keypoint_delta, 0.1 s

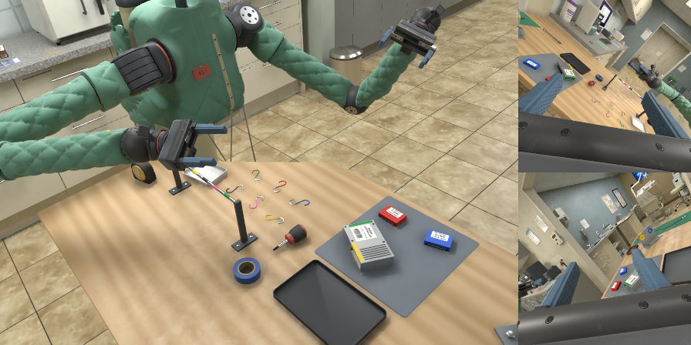R -149 489 779, 92 -12 -37, -29 40 -87, 73. L 337 461 1112, -54 7 -84, -79 -39 47, 110. Camera 749, -7 59 80, 99 11 0

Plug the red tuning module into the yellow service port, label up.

R550497508497502467484524486 L500500500500500501500500501
